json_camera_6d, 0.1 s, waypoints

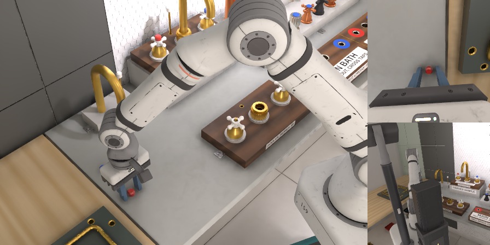R -132 169 1073, 4 70 72, -72 52 -47, 35. Base. Camera 894, -3 -70 -71
{"arm": {"position": [-0.132, 0.169, 1.073], "rotation": [0.697, 0.496, -0.518, -0.716, 0.517, -0.468], "gripper": 0.035}, "base": [0.000, 0.000, 0.000]}

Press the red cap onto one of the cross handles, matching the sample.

{"arm": {"position": [-0.132, 0.169, 1.073], "rotation": [0.698, 0.495, -0.517, -0.715, 0.516, -0.471], "gripper": 0.001}, "base": [0.001, 0.000, 0.000]}
